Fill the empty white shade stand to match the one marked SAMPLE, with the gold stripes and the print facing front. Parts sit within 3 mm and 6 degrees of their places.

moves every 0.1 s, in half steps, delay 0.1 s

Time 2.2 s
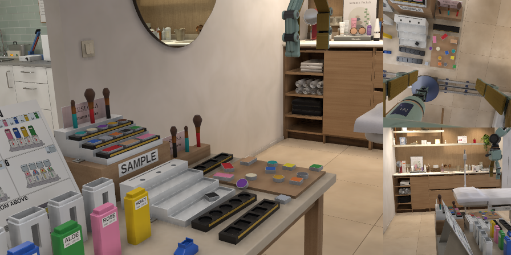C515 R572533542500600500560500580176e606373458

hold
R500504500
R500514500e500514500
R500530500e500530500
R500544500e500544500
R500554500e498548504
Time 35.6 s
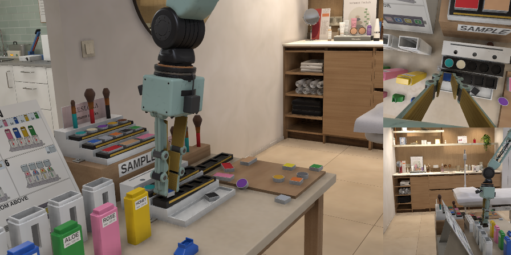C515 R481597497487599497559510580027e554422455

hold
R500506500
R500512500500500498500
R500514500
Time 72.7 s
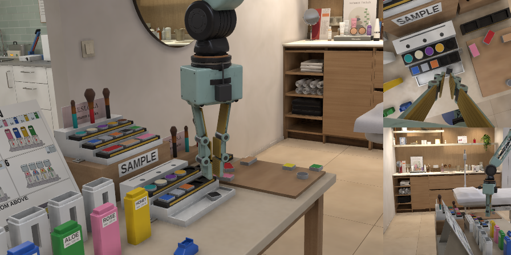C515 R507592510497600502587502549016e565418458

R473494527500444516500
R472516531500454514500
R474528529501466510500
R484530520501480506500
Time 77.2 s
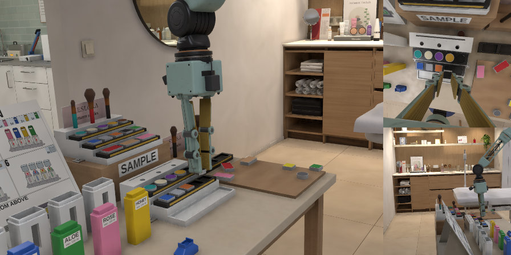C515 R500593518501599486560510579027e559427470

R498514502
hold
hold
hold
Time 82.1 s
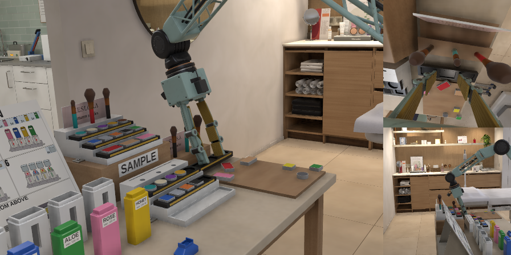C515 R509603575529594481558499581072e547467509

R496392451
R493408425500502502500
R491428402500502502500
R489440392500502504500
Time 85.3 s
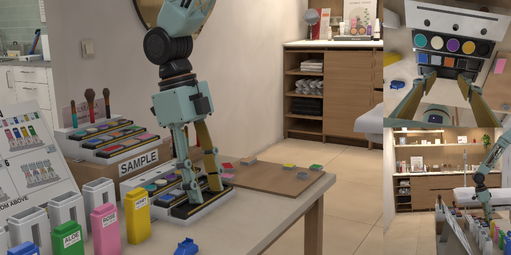C515 R503604504520597485559500581072e546433467

R496508504488500482510
R496508504490500485508
hold
hold
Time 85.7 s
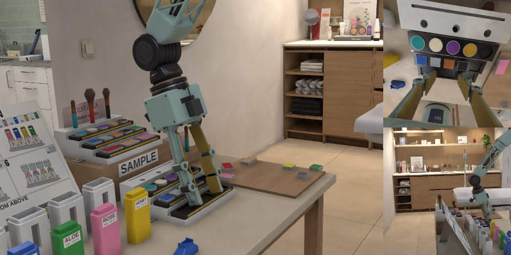C515 R502605504528594480559500581079e541439471

hold
hold
hold
R500482502
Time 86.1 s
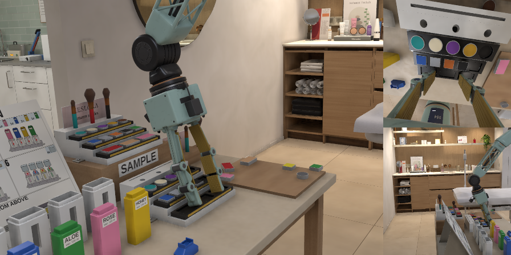C515 R502605504528594480559500581080e541439471

R503462508500498500500
R513450542501488506500
R523456577500476514484
R532470602500464520500
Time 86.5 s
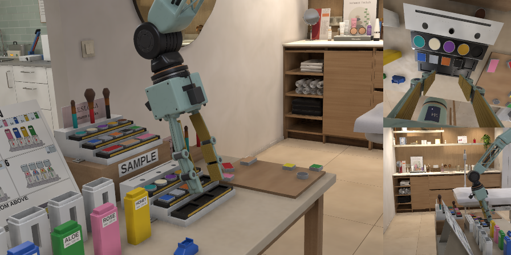C515 R504598510526595482554501584080e545435470

R535482611501458524500
R537492613505454525500
R537496613509454523500
R535502613512452521500
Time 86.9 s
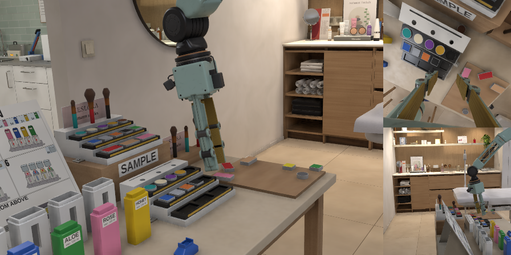C515 R511594532514598488526508596064e556432477

R535506613512454521500
R535512613514458520500
R534520607514464516500
R525530579511476509500
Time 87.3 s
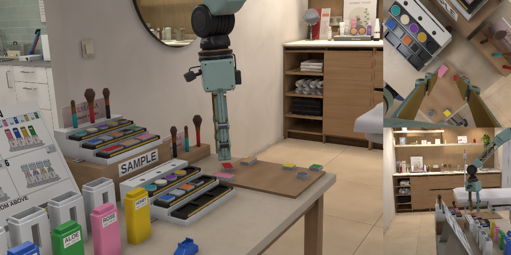C515 R518595555503600496494504600064e566432485

R516536550507488505500
R507528523
R503514508
R498506500
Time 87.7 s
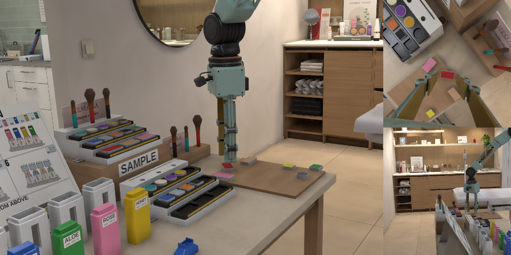C515 R521601564499600499486501599064e569436493

hold
hold
hold
R500518500
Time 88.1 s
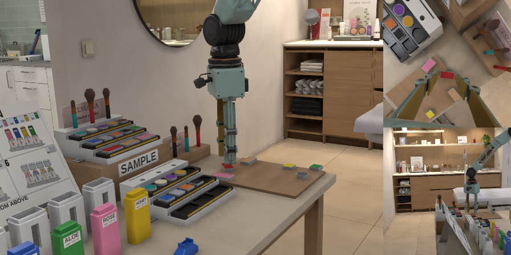C515 R521602564499600500486500599064e569436492

R500532500
R500532500
R500516500500500500476
R500506500
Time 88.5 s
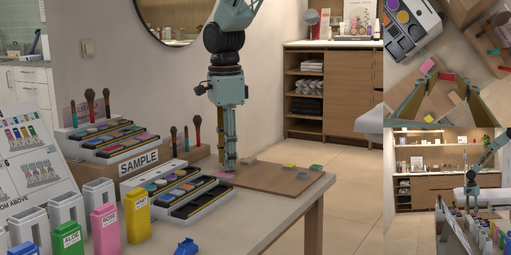C515 R521607564500600500486500599064e567438494

hold
hold
hold
hold
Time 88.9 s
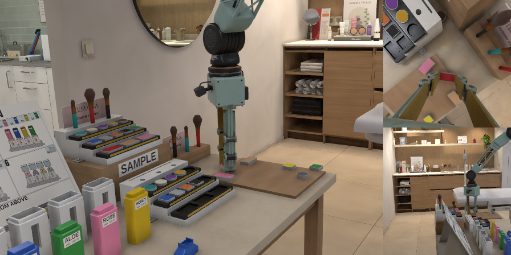C515 R521607564500600500486500599051e567439495

R498496498
R497480492500502500500
R493460477500506500500
R478446443500516502500
R463446407500528502500
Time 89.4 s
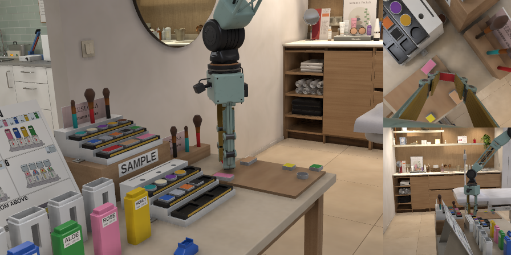C515 R520603562499600500488500599051e568436492

R453456384500536504500
R452468376497538506500
R452478376493540507500
R452484376491542507500
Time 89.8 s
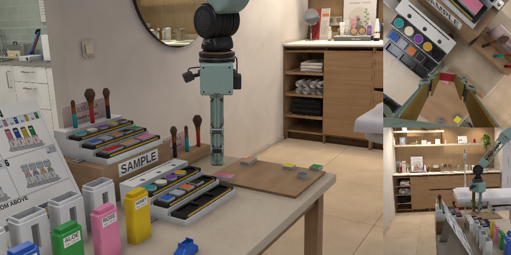C515 R511594541496600503511498599051e567425475

R450490373491544507500
R450496373491542507500
R450504373491538507500
R454512380491534507500
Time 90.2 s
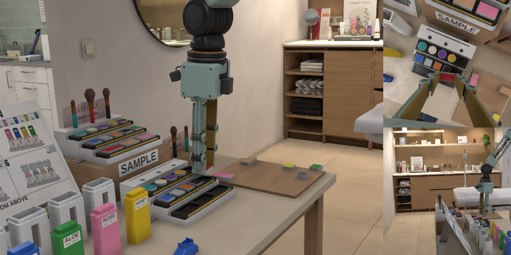C515 R502592515493600502541501591051e565419460

R462526399491526505500
R470534426493518505500
R483538458
R494530481
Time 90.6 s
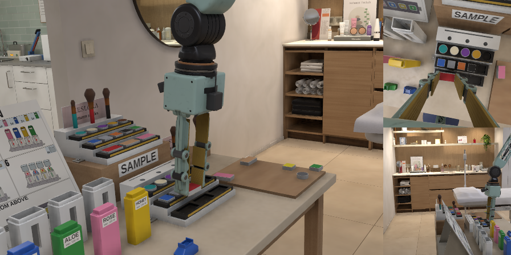C515 R494596494490599502558504581051e560418451

R498520496496500502500
hold
hold
R500506502
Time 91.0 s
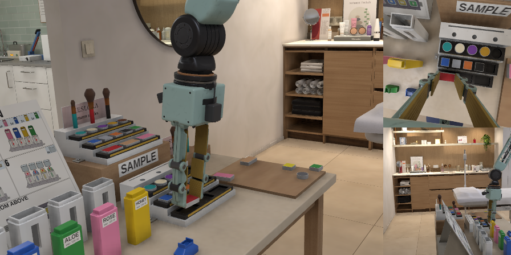C515 R493600492489599500559507580051e557419452

R498514502
R498516502
R500510500
R504504500
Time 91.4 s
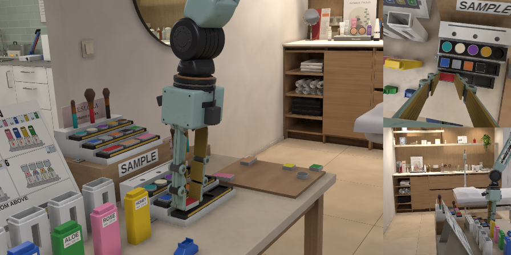C515 R493603492489599499559507580051e556421454

R506502501
R500504502495500493500
R496506502490500485510
R496508504491500487507
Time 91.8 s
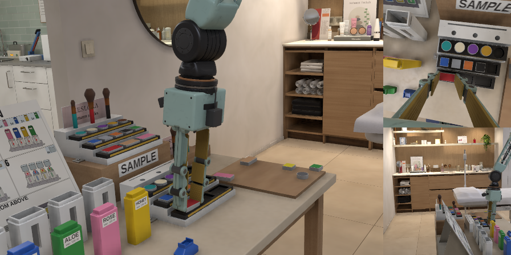C515 R493603492490599499559507580051e555421454

R498504502497500494500
hold
hold
hold
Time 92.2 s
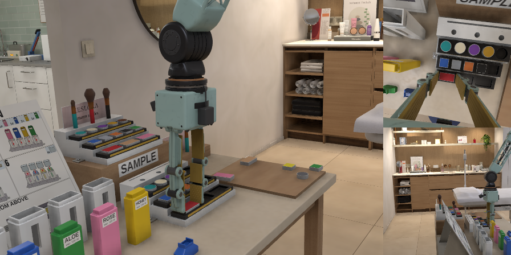C515 R492604493496600495559506580058e552424456

hold
hold
R502480502
R507458511500500500506
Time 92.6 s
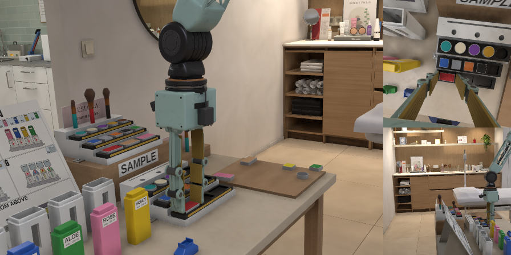C515 R492604492496600495559506580058e552424456

R523440541
R539442575
R553456601500500498500
R558476609502500496500
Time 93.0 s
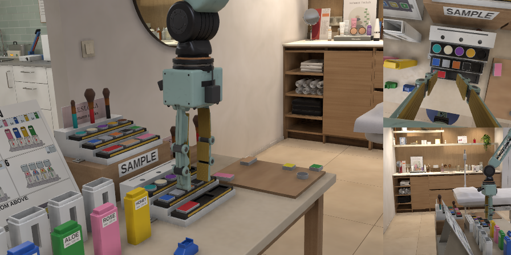C515 R498593503496600495559507580064e560419456

R561494612
R563500614504500496500
R561506614
R561512614507500495500
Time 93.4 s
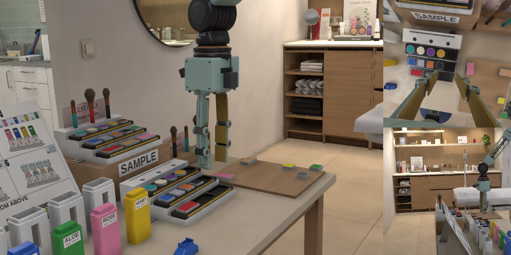C515 R510591526496600496559506580064e567421467

R561514614
R561514612
R561518614506502497500
R561520614
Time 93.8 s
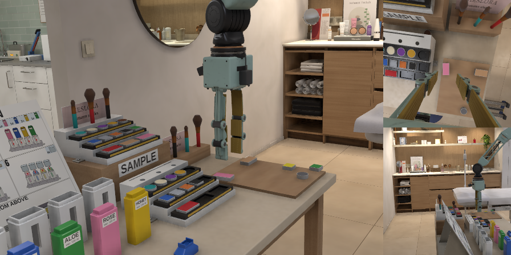C515 R522593548498600496559504580064e572426480

R559524614508500497500
R558526607
R547528584506500497500
R533530558
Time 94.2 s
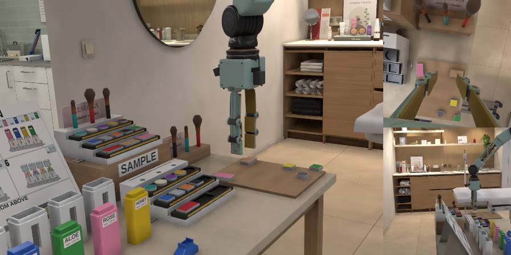C515 R534598571499600498559502580064e577433493

R515522530
R505514511
hold
hold
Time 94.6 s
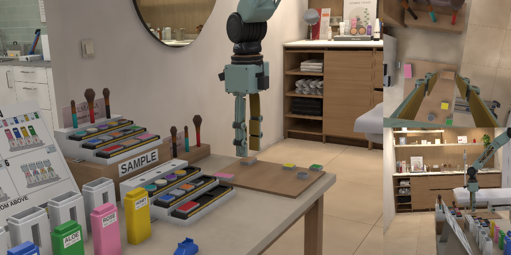C515 R537602576500600499560501580064e578437499

hold
R500518502
R500532504
R500534504
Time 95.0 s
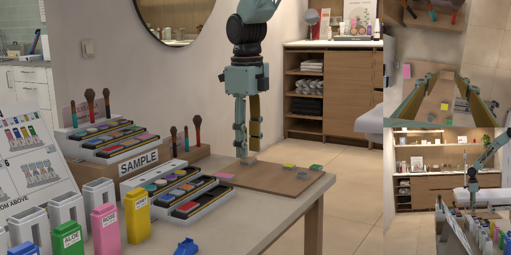C515 R537603576500600500559500580064e577437499

R500518500502500498476
hold
hold
hold
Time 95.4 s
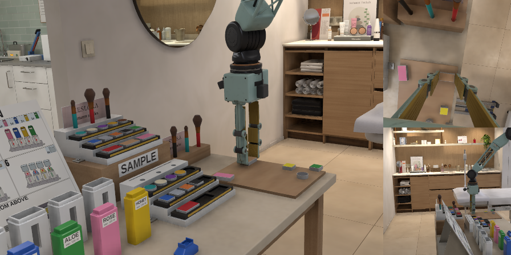C515 R537607576501600501560499580051e576440501

hold
hold
R500498498
R495484489
R487468472500500502500
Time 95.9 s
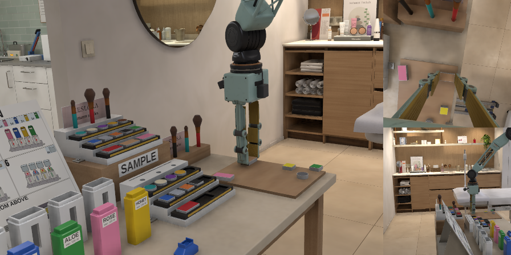C515 R537607576501600501560499580051e576439501

R469460436500500504500
R453464406
R443472385498500504500
R439476382495498505500
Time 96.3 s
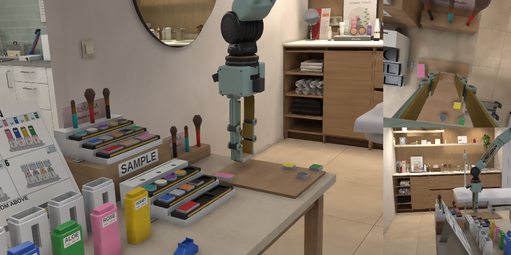C515 R530600562498600503560499580051e575432491

R441482382495500507500
R442486380495500507500
R442490380495500507500
R440492380495500507500
